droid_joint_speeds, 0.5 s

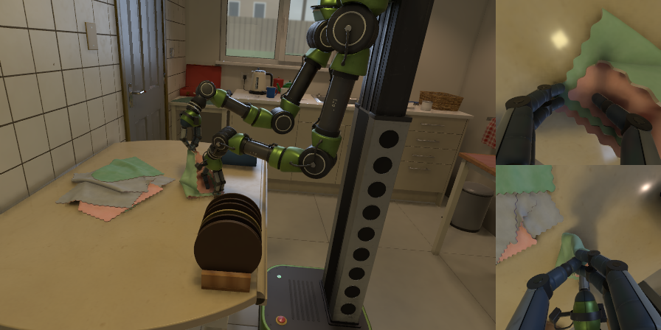R joints -11 17 99 23 -82 147, 590 -75 938, 0 0 -100, -67 -74 0, 0, tips 0 -4 145, 12 4 146, -12 -1 145. L joints -24 0 96 13 -59 160, 482 18 800, -1 1 -100, 74 -67 -1, 39, tips 0 29 145, 12 -28 147, -12 -28 147. Torso joints 656. Base. Camera 305 1119 1342, 3 -93 -36, -100 -6 6

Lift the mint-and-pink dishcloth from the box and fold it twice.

[0.00, 0.00, 0.00, 0.00, 0.00, 0.00, 1.00, 0.000, 0.000, 0.000, 0.000, 0.000, 0.000, 0.000, 0.000, 0.000, -0.01, 0.09, -0.09, -0.03, -0.08, 0.03, 0.77, 0.000, -0.009, 0.000, 0.000, 0.011, 0.000, 0.000, 0.010, -0.001, 0.000, 0.000, 0.000, 0.000]
